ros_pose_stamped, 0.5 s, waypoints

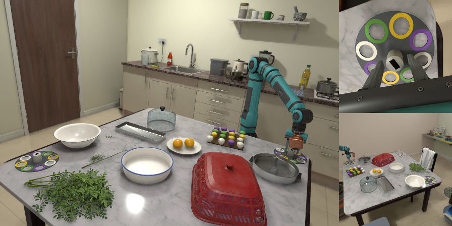R 240 406 38, 0 0 -100, -31 95 0, 52. Base. Camera 1602 875 654, -59 -73 -34, -79 60 9
pose: {position: {x: 0.2397, y: 0.4060, z: 0.0380}, orientation: {x: 0.155, y: -0.988, z: -0.001, w: 0.001}}
gripper: {position: 0.0519}
base: {forward: 0.0000, left: 0.0000, turn_left: 0.000}

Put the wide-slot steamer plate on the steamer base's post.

pose: {position: {x: 0.2388, y: 0.4055, z: 0.0310}, orientation: {x: 0.155, y: -0.988, z: 0.001, w: -0.002}}
